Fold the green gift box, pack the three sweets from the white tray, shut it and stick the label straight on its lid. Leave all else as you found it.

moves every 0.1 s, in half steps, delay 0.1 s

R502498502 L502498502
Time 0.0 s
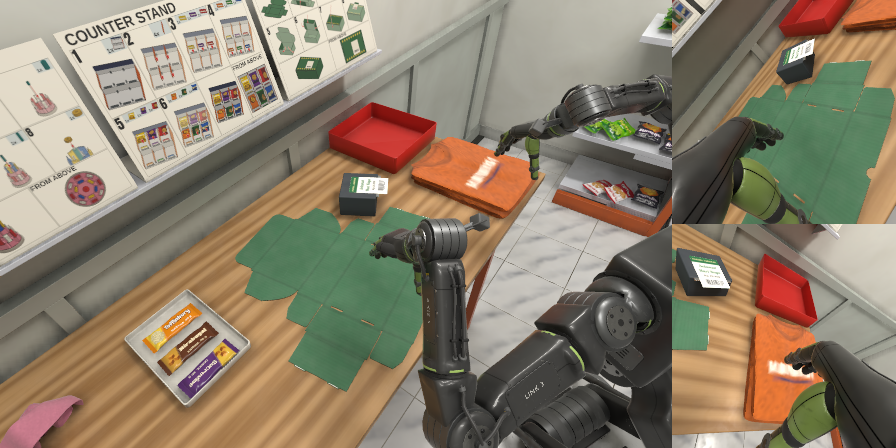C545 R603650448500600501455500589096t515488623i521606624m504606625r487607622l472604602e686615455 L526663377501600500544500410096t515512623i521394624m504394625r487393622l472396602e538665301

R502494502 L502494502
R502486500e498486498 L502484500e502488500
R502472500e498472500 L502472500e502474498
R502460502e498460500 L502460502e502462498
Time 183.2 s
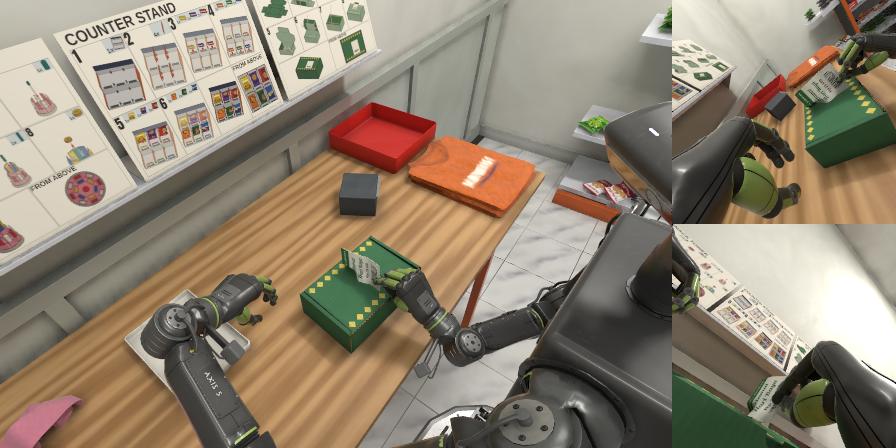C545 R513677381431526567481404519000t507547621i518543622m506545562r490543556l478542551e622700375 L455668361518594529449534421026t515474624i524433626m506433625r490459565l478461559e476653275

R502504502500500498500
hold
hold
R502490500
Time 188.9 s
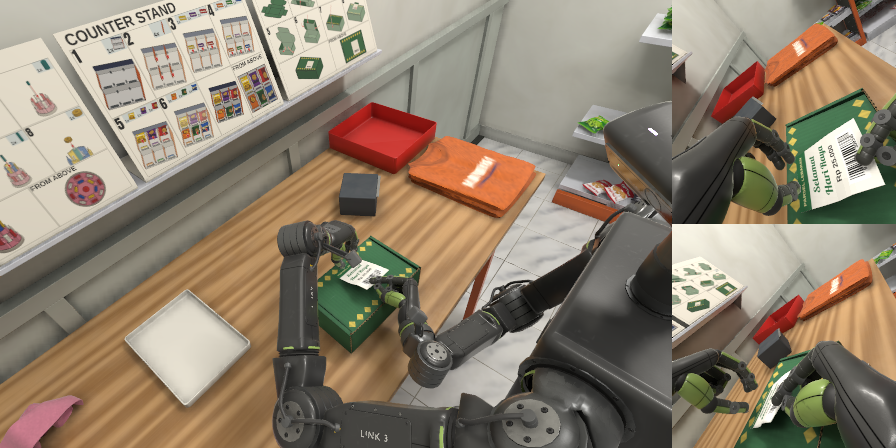C545 R511675380423517562563498578000t507548621i519541621m506545562r490543556l478542551e590692371 L499677400508599512449514415020t515471625i523436625m506436625r490459566l479461560e482658304

L507530505
L502530500
L502528498t499500500
L502526498
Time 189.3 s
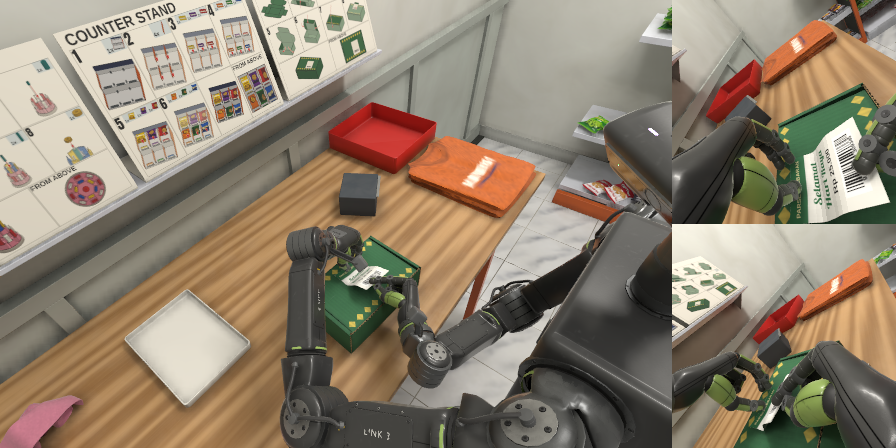C545 R510675380423518562563498578000t507548621i519541621m506545562r490543556l478542551e590692371 L500682401508599513449515415018t517469624i523436625m506436625r490459566l479461560e483660304

L502524500498500500500
Lt497504501
Lt496504501
Lt496505501
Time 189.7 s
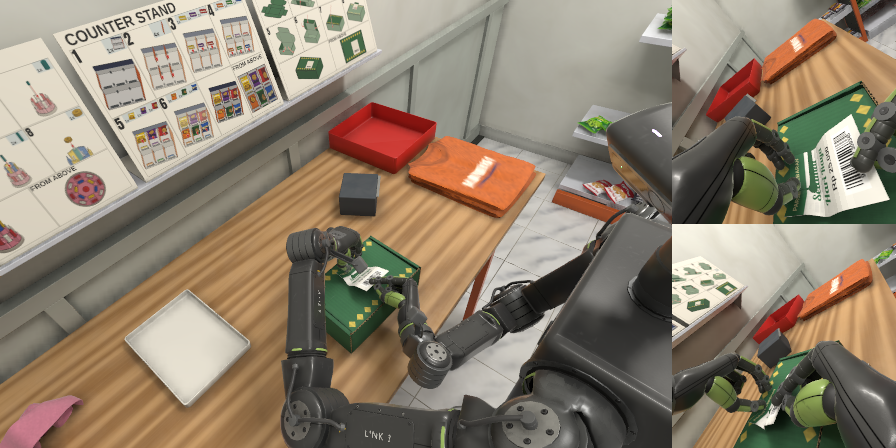C545 R511675380423518562563498578000t507549620i519541621m506545562r490543556l478542551e590692371 L500682401507599512450514415017t517468623i523436625m506436625r490459566l479461560e483660304

Lt495505502
Lt495506502
R502498502 L502518500
R500500502 L504514499t494507501
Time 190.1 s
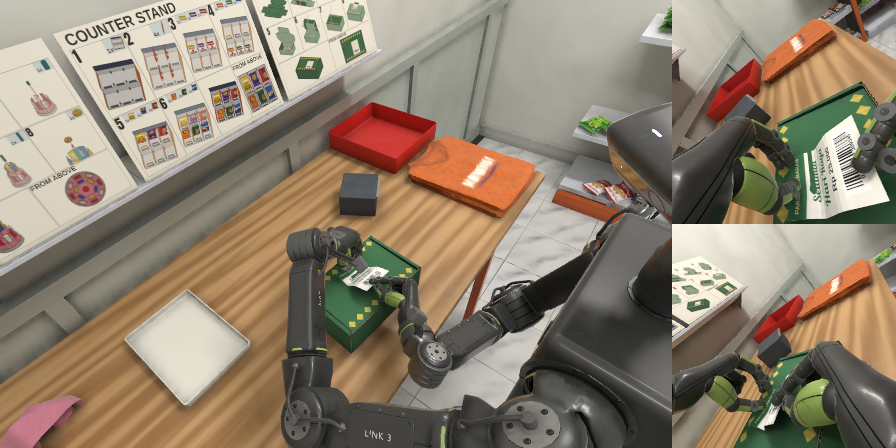C545 R511675380423518562563498578000t507549620i519541621m506545562r490543556l478542551e590692371 L500682401507599512450514415017t517468624i523436625m506436625r490459566l479461560e483660304

R498500502 L509512494
R498500502 L515514486t495507501
L518514482t498507502
L518514480498500500500t502508502
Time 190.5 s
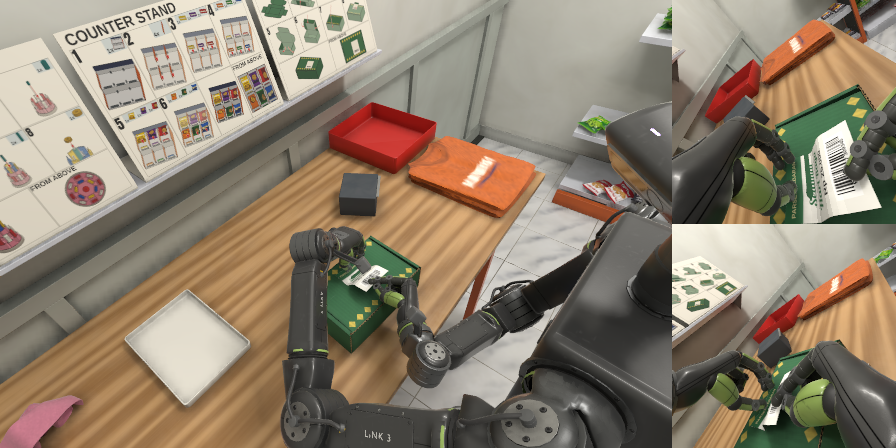C545 R510675381423517562563499578000t508549620i519540621m506545562r490543556l478542551e589692371 L502682399507599513449514415017t508468623i523436625m506436625r490459566l479461560e483661302

L513512485t505510503
Lt507510503
L505512495t509511503
Lt511511503
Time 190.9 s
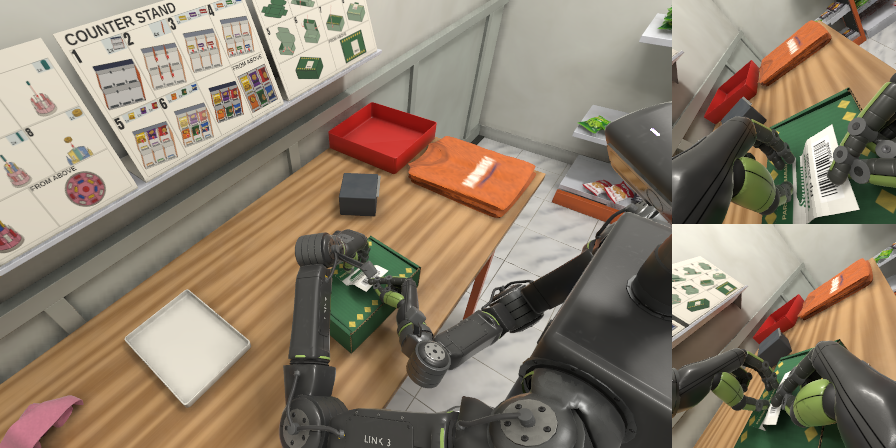C545 R510675381423517562563499578000t508549620i519539620m506545562r490543556l478542551e589692371 L504682398506599513449514415017t507468623i523436625m506436625r490459566l479461560e483661301

Lt512512502
Rt508501500i499503501m500500502r500499502l501499501 Lt512512502
Rt507490503i498514504m500499507r501496504l500499503 Lt511511502
Rt506483504i497521505m500500507r500498508l500498504
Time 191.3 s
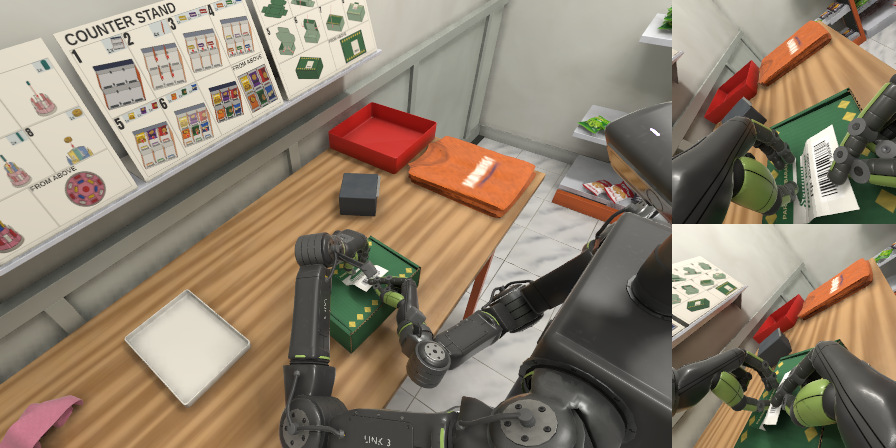C545 R510675381423517562563499578000t508549620i519539620m506545563r490543557l478542551e589692371 L504682397506599513449514415019t514470624i523436625m506436625r490459566l479461560e483661301

Rt506481504i496524505m500499509r500499507
Rt509482504i496525505
Rt511482504i496524505r500500502l501500502
R502500502498500500500t512488502i497516502 Lt503508501
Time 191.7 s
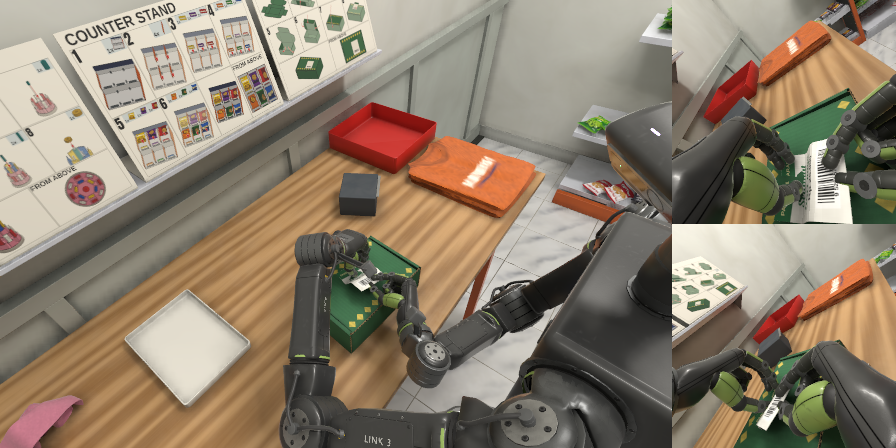C545 R510675381423517562563498578000t508536623i517557624m506543573r490540565l478540555e590692371 L504682397507599512450514415021t518472625i523436625m506436625r490459566l479461560e483661301

R502498502500500498500t507492501i499502500r500500501 Lt501507501
R505496497507496492500t501505500i501492499l500499503 Lt500507501
R508494492515492486500t498515497i502484497m500500498r500500498l500500501 Lt499506501
R512492489521492483500t499521495i503481495m500500497r500500497l500500498 Lt498506501
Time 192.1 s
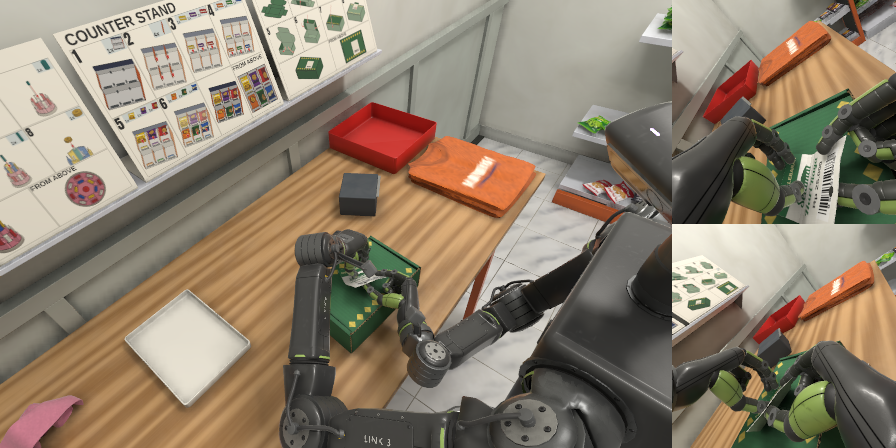C545 R510676381423519561561493579011t517528625i515566625m506543574r490540566l479539558e590693373 L504682397507599512450514415022t520473625i523436625m506436625r490459566l479461560e483661301

R514492489522492481500t500519494i502486495m500500497r500500497l501501497 Lt496505501
R518492488524490480500t503515495i502490496m500500497r500500497e508498527 Lt495505501
R523490485526490478500t504508498i500496499m500500497r500500497l501501498 Lt494504501
R525488482528490479500t506502499i500501501m500500497l500500498e520504516 Lt492503501
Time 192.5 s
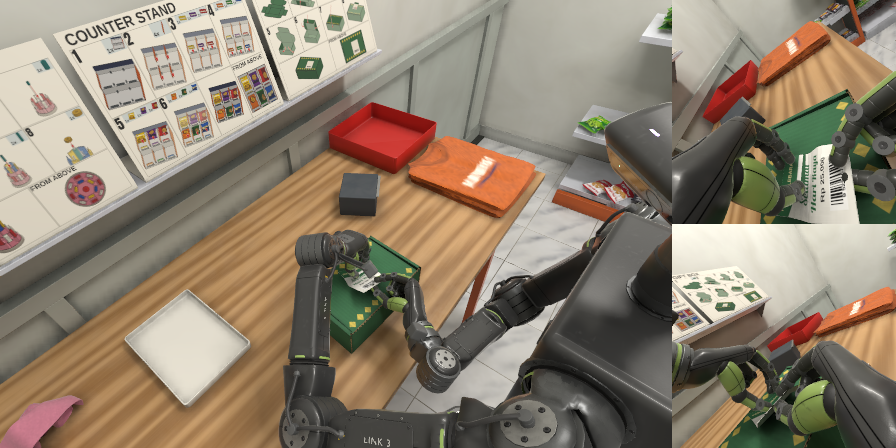C545 R512675378422520560554473580000t510538622i517554622m506543570r490540562l479540556e592692377 L504682397507599512450514415022t521473625i523436625m506436625r490459566l479461560e483661301

R526488480527490482500t505500500i499503502m500500497r500500497l500500498e532512505 Lt491503500
R528486477527488482500t505502500i499504502m500500497r500501498l500501498e537514502 Lt490502500
R526488480525488482500t504503500i499504501m500501499l500501499e537514502 Lt490502500
R517490486516494490500t505496501i499507502m500498505r500499504l501498504e525508501
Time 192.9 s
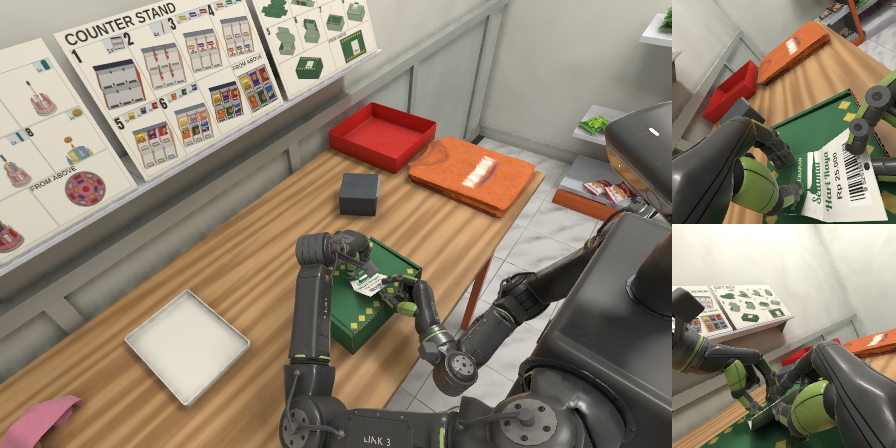C545 R517673375421521558540446574000t511535624i516556624m507544566r490541559l479541553e600695380 L504682397507599512450514415021t516472624i523436625m506436625r490459566l479461560e483661301

Rt505496500m500498505 Lt493503500
Rt506497500m500498504 Lt493503500
Ri500501500m500500502r500500502l500500502
Rt505502499r500500502
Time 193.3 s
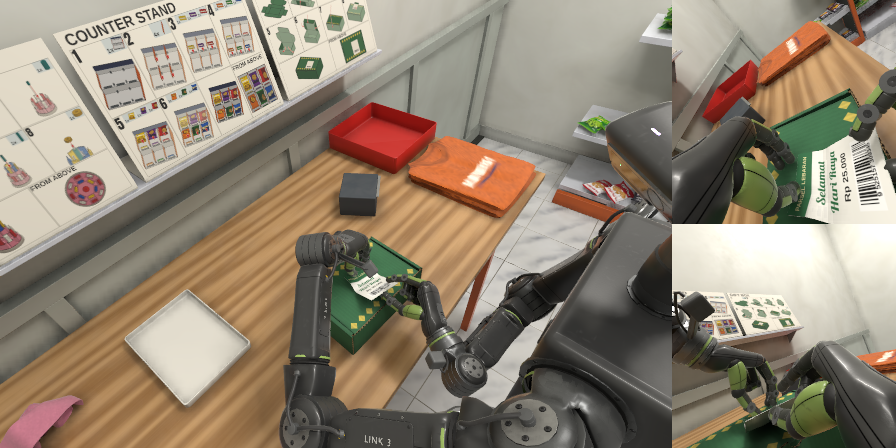C545 R518673374421521558537441572009t513528625i515562626m507542571r490539563l479539557e601695379 L504682397507599512450514415020t515471624i523436625m506436625r490459566l479461560e483661301

Rt505503499m500501502l500500502 Lt494503501
Rt505504499r500501501 L503514495
R503496497500498500500t504505499r500501501 L508516490
R507496496502498498500t501503500m500501501 L510516490
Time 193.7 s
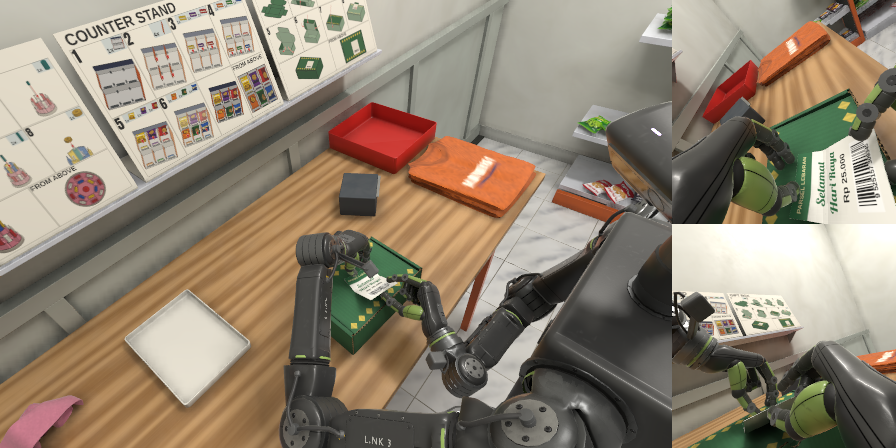C545 R518673374421520558537441572009t516529624i516562626m507542573r490539565l479539559e601695379 L504682397507599512450514415020t513471624i523436625m506436625r490459566l479461560e483661300

R509498496503498493500t498500501e515508493 L512514489t499504501
R509500496505498493500t497499501e519510485 L512514489t502505501
R509498496507500492500t498500500e518508488 L513512487t504506502
R509498496507500492500e516506490 L515512486t507506502
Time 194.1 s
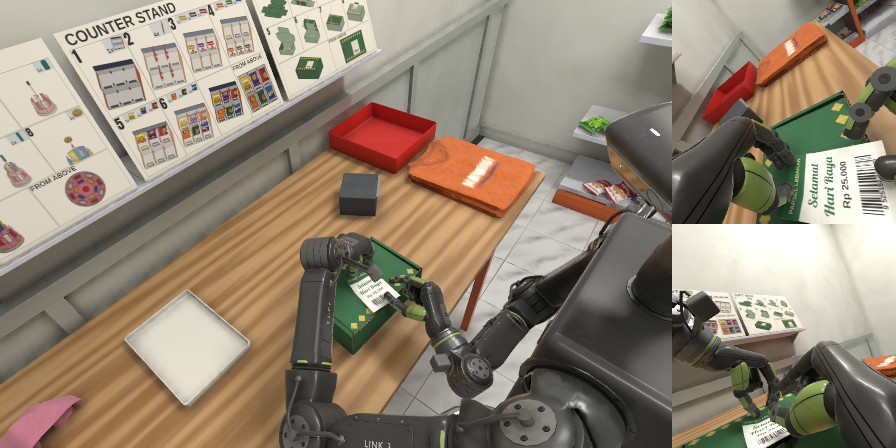C545 R520672373421522557534438571007t516531625i516563626m507543574r490540566l479539559e604697377 L506682395506599512450514415017t505468623i523436625m506436625r490459566l479461560e483662298

R509498494505498495500e516506490 L513512487t508507502
R511498494505498495500e518506490 L515512486t510508502
R509498494505498493500e516506488 L513512487t512508502
R505498497503500495500 L510512490t513508502
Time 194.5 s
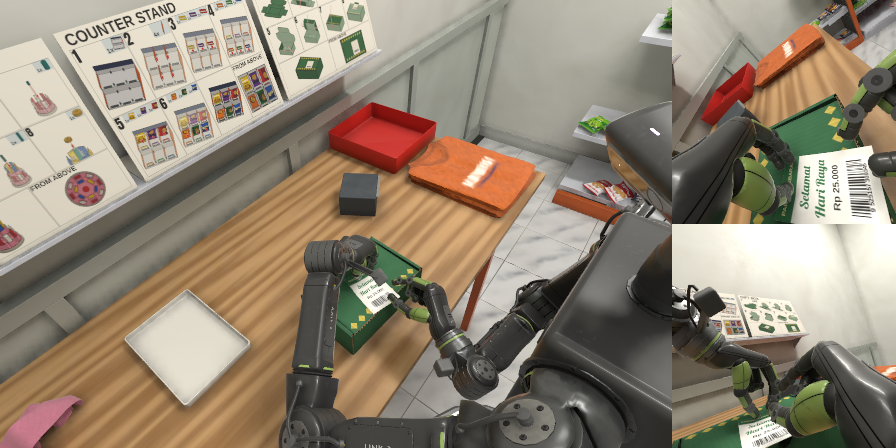C545 R522672371422524558529433568006t515532624i516562626m507543574r490540566l479539559e608698375 L509682393506599513449514415018t509469623i523436625m506436625r490459566l479461560e483663296

R504498499 Lt512508502
hold
Lt508507502
Lt506508502
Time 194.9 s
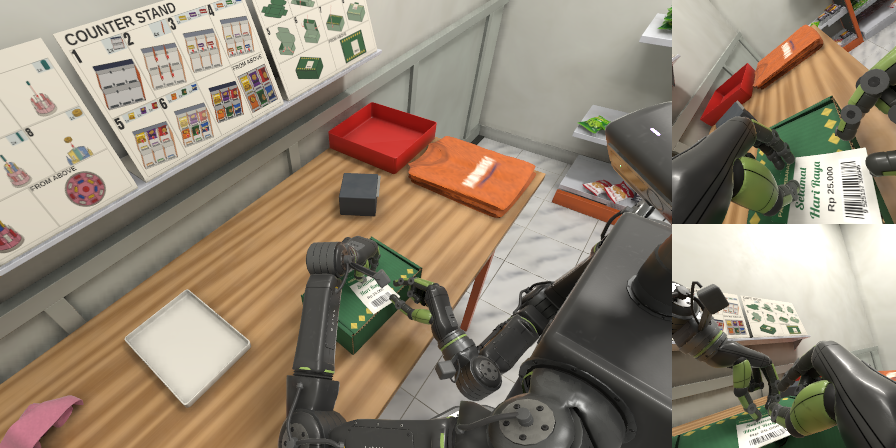C545 R522672371422525558529432568006t515532624i516563626m507543574r490540566l479539559e608698375 L509682392507599512450514415019t516470624i523436625m506436625r490459566l479461560e483663296

Rt499495501i500506501m499500504
Rt499482502i501516502m499502519
Rt499468501i503527502m498522542
Rt500465498i507533498m497554544 Lt504508502
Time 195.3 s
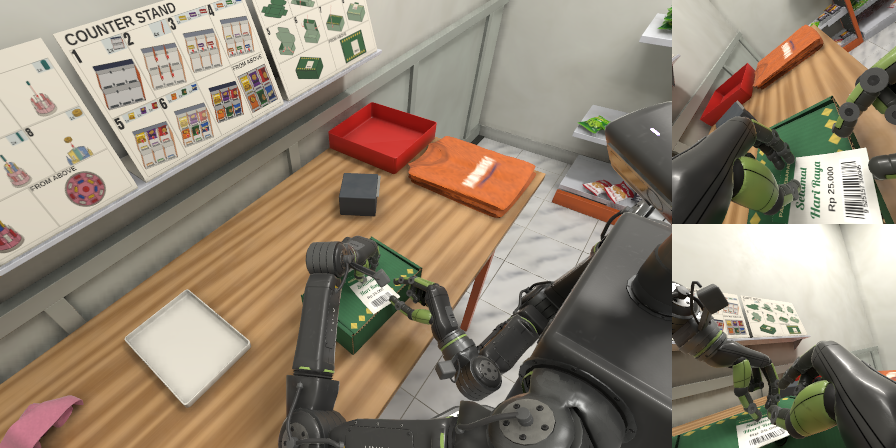C545 R522672371422525558529432568023t515520626i516574627m506543588r490540566l479539559e608698375 L509682392507599512450514415019t517470624i523436625m506436625r490459566l479461560e483663296

Rt501475497i506526496m501553528
Rt501486497i505515497m502535508
Ri502505499m502517500 Lt503508501
Ri501502499
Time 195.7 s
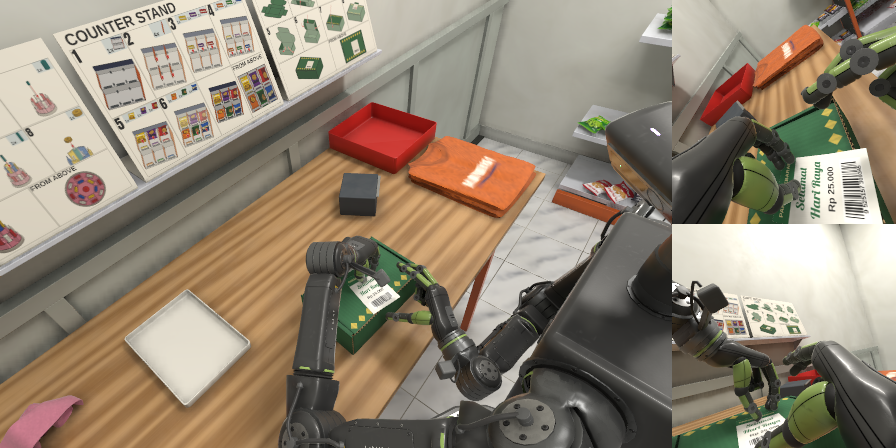C545 R522672371422525558529432568096t515489623i523605624m506599626r490540566l479539559e608698375 L509682392507599512450514415019t517470625i523436625m506436625r490459566l479461560e483663296

Lt503509501
R502498500502500500500t500505501i500495501m500494500 L505510495
R504500499507500492500t500511501i500489500m500488500e512504489 L503496497500500500500t502509502
R506502499511502483500t500515501m500488500e522508481 L501482496
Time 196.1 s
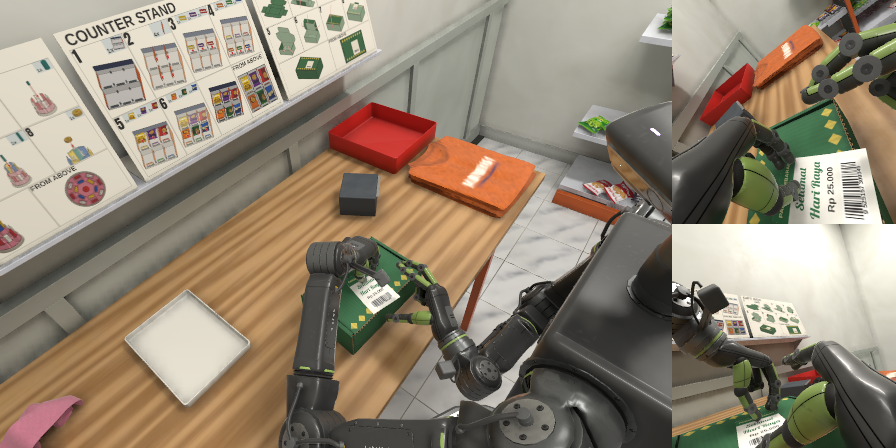C545 R522672371423525558528431567094t515491624i523599626m506602625r490540566l479539559e610699374 L509682392507599512449514415021t517472624i523436625m506436625r490459566l479461560e483663296

R506504499514502480500t500513500i500494499m500488500 L491472486t500504501
R506502499514502480500t499512500i501491499m500488500 L479470472t498495499
R506504499514502480500t499513500i500489500m500488500 L460478447t497493499
R505504497514502480500t500513500i500489500m500488500 L442490425t497493499
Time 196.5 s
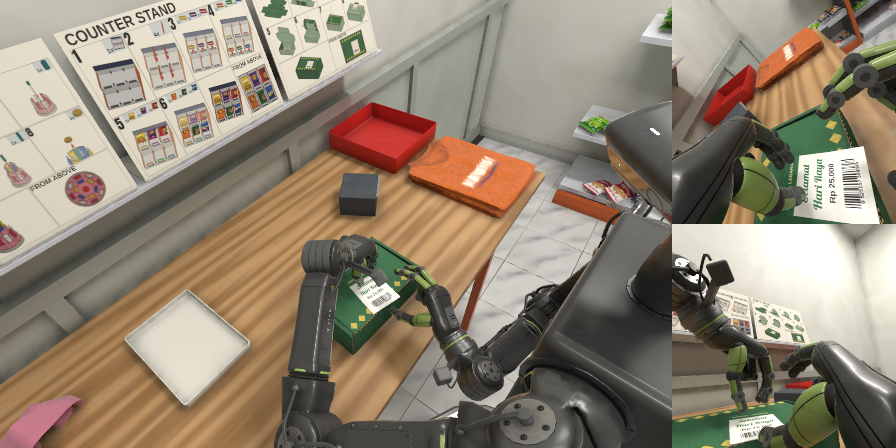C545 R523673371428530562518421559063t515508624i524587625m506585625r490540566l479539559e612699373 L506677388507599512450514415025t517476626i523436625m506436625r490459566l479461560e480660290

R505504497514502480500t500511500i500488500m500488500 L444498424
R506504499514502479500t500509500i500488500m501493500 L456504438
R506506501514502479500t500502500i500495500m501495500 L476516466
R506506501514502480500t500503500i500496500m500496500 L494526489498500500500
